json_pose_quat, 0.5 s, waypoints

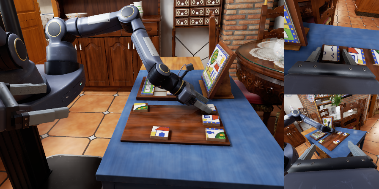R 323 -417 242, 64 74 -23, 73 -67 -14, 110. L 713 -22 32, 82 2 -57, 2 -100 0, 74. Base. Camera 577 -806 435, -13 90 -41, 99 12 -5
{"right": {"position": [0.323, -0.417, 0.242], "rotation": [0.297, -0.735, -0.275, -0.544], "gripper": 0.110}, "left": {"position": [0.713, -0.022, 0.032], "rotation": [0.004, -0.886, -0.009, -0.464], "gripper": 0.074}, "base": [0.000, 0.000, 0.000]}

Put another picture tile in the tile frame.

{"left": {"gripper": 0.048}}
